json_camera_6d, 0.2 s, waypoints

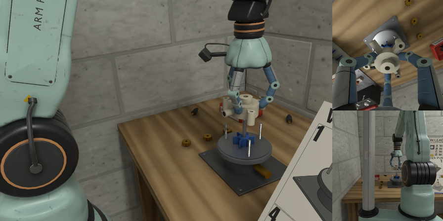R 183 -19 588, 9 90 42, 65 -38 66, 53, tips 0 -35 146, 30 17 146, -29 17 146. Base. Camera 421, -9 -90 -42
{"arm": {"position": [0.183, -0.019, 0.588], "rotation": [-0.755, -0.213, 0.621, 0.649, -0.379, 0.659], "gripper": 0.053, "thumb": [0.000, -0.035, 0.146], "index": [0.030, 0.017, 0.146], "middle": [-0.029, 0.017, 0.146]}, "base": [0.000, 0.000, 0.000]}

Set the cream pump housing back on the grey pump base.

{"arm": {"position": [0.183, -0.013, 0.591], "rotation": [-0.754, -0.212, 0.621, 0.650, -0.379, 0.659], "gripper": 0.039, "thumb": [0.000, -0.021, 0.141], "index": [0.010, 0.006, 0.139], "middle": [-0.010, 0.006, 0.138]}, "base": [0.000, 0.000, 0.000]}
